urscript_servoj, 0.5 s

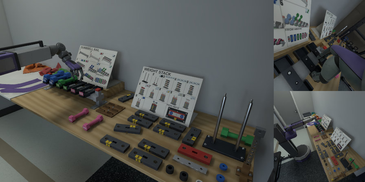R joints -2 91 197 -36 -87 82, 760 -76 176, -1 0 -100, 18 -98 0, 46, tips 15 17 122, 23 78 123, 6 78 123, -9 31 78, -18 32 70. Torso joints 621. Base. Camera -130 -1003 630, 81 41 -41, 46 -89 2
servoj([-0.0427, 1.5956, 0.197, -0.6356, -1.5151, 1.4350])
rq_move(129)
set_thumb([0.015, 0.017, 0.122])
set_index([0.023, 0.078, 0.123])
set_middle([0.006, 0.078, 0.123])
set_ring([-0.009, 0.031, 0.078])
set_little([-0.018, 0.032, 0.070])
set_torso([0.621])
set_base([0.000, 0.000, 0.0000])

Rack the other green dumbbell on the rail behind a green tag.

servoj([0.1786, 1.5958, 0.144, -0.5409, -1.2259, 1.0205])
rq_move(130)
set_middle([0.007, 0.079, 0.123])
set_ring([-0.008, 0.031, 0.077])
set_little([-0.018, 0.033, 0.071])
set_base([0.000, 0.000, -0.0001])
